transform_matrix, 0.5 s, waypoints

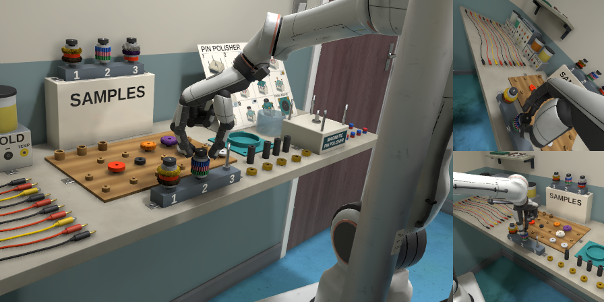R 475 113 96, 0 -1 -100, 62 79 -1, 30, tips 21 41 176, 33 92 178, 9 92 178, -14 57 94, -30 55 85. Base. Camera -360 558 463, 80 -49 -36, -49 -87 10
matrix: -0.786 0.619 0.001 0.475 0.619 0.786 -0.009 0.113 -0.006 -0.006 -1.000 0.096; gripper: 0.030; thumb: 0.021 0.041 0.176; index: 0.033 0.092 0.178; middle: 0.009 0.092 0.178; ring: -0.014 0.057 0.094; little: -0.030 0.055 0.085
base: 0.000 0.000 0.000

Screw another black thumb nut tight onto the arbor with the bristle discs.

matrix: -0.990 -0.140 -0.006 0.476 -0.140 0.990 -0.001 0.112 0.006 0.000 -1.000 0.096; index: 0.033 0.091 0.178; middle: 0.009 0.091 0.178
